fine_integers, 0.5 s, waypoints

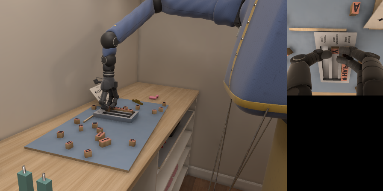R 735 -190 50, 0 1 -100, -12 -99 -1, 14, tips 0 -20 159, 15 19 161, -15 14 159. Base. Camera 328 868 455, 19 -94 -28, -98 -21 5
73524,-18965,5044,-31275,1931,38,1390,0,-1992,15882,1517,1868,16085,-1517,1429,15901,0,0,0

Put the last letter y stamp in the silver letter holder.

73661,-19017,4915,-31269,1935,15,1178,0,-1992,15882,1517,1666,16036,-1517,1445,15912,2,1,1
